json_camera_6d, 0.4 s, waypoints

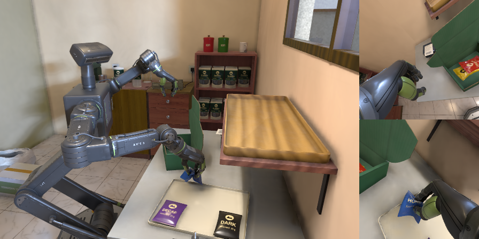R 55 209 1059, 3 90 44, 97 -14 21, 10, tips 14 30 124, 20 54 127, 3 55 125, -13 49 122, -27 50 109. L -59 -136 1429, 0 94 34, -99 4 -10, 23, tips 15 -28 125, 21 -66 125, 4 -66 125, -12 -67 122, -27 -69 109. Base. Camera 636, 0 -94 -34
{"right": {"position": [0.055, 0.209, 1.059], "rotation": [-0.248, -0.423, 0.872, 0.968, -0.139, 0.208], "gripper": 0.010, "thumb": [0.014, 0.030, 0.124], "index": [0.020, 0.054, 0.127], "middle": [0.003, 0.055, 0.125], "ring": [-0.013, 0.049, 0.122], "little": [-0.027, 0.050, 0.109]}, "left": {"position": [-0.059, -0.136, 1.429], "rotation": [0.109, 0.337, -0.935, -0.994, 0.036, -0.103], "gripper": 0.023, "thumb": [0.015, -0.028, 0.125], "index": [0.021, -0.066, 0.125], "middle": [0.004, -0.066, 0.125], "ring": [-0.012, -0.067, 0.122], "little": [-0.027, -0.069, 0.109]}, "base": [0.000, 0.000, 0.000]}

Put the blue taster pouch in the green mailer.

{"right": {"position": [0.018, 0.132, 1.105], "rotation": [-0.217, -0.399, 0.891, 0.973, -0.155, 0.168], "gripper": 0.000, "thumb": [0.017, 0.050, 0.118], "index": [0.020, 0.038, 0.121], "middle": [0.005, 0.049, 0.123], "ring": [-0.013, 0.048, 0.121], "little": [-0.027, 0.049, 0.109]}, "left": {"position": [-0.060, -0.137, 1.429], "rotation": [0.109, 0.336, -0.936, -0.994, 0.037, -0.103], "gripper": 0.023, "thumb": [0.015, -0.028, 0.125], "index": [0.021, -0.066, 0.126], "middle": [0.004, -0.066, 0.125], "ring": [-0.012, -0.068, 0.122], "little": [-0.027, -0.070, 0.109]}, "base": [0.000, 0.000, 0.000]}
